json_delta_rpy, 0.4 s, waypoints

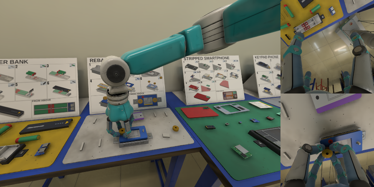R 399 -97 46, 0 -1 -100, -98 -20 0, 19, tips 0 -16 122, 16 0 123, 0 16 124, -17 0 123. L 405 273 270, 0 0 -100, 0 -100 0, 126, tips 0 73 123, 73 0 123, 0 -73 123, -73 0 123. Base. Camera 158 -43 314, 79 -41 -45, -46 -89 0

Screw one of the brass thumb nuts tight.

{"right": {"position": {"x": 0.7, "y": 0.1, "z": 0.7}, "rotation": {"roll": 0.3, "pitch": -0.6, "yaw": -51.8}, "grip": 0.03, "thumb": {"thumb_x": 0.0, "thumb_y": 9.5, "thumb_z": -4.4}, "index": {"index_x": -17.5, "index_y": 0.0, "index_z": -9.5}, "middle": {"middle_x": 0.0, "middle_y": -18.1, "middle_z": -9.5}, "ring": {"ring_x": 16.7, "ring_y": 0.0, "ring_z": -8.5}}, "left": {"position": {"x": 0.0, "y": 0.2, "z": -0.2}}, "base": {"forward": -0.1, "left": 0.0, "turn_left": 0.0}}
